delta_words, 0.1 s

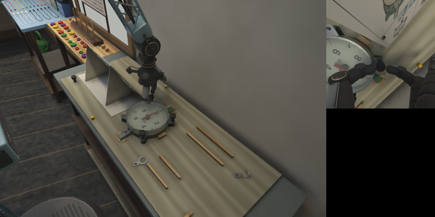R -49 644 763, 3 100 8, 29 -8 95, 25, tips 0 -24 157, 30 125 157, 0 24 161, -30 125 157. Camera 722, 1 69 72, 100 -1 0

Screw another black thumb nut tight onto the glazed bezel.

R right 3 away 1 tipaway 0 open 2t500498501i500499500m500499499
